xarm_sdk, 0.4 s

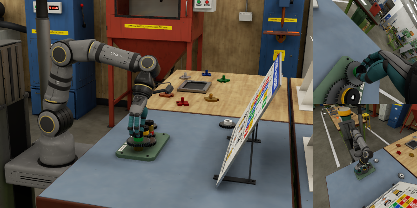R 425 -137 73, 1 2 -100, -17 -99 -2, 23, tips 14 22 104, 20 58 105, 5 57 105. Base. Camera 818 -1370 558, -25 92 -29, 96 27 1
arm.set_servo_cartesian([424.7, -136.5, 72.7, -179.0, -0.5, -9.8])
arm.set_gripper_position(239)
arm.move_thumb(14.1, 22.1, 104.4)
arm.move_index(19.9, 57.6, 105.0)
arm.move_middle(5.1, 57.1, 104.7)
base.move(0.0, 0.0, 0.0)

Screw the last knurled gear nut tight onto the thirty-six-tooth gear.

arm.set_servo_cartesian([424.8, -138.0, 72.3, -179.9, -0.6, -11.2])
arm.set_gripper_position(293)
arm.move_thumb(13.5, 20.5, 103.5)
arm.move_index(20.2, 61.9, 105.2)
arm.move_middle(5.0, 61.5, 104.9)
base.move(0.1, -0.1, 0.0)
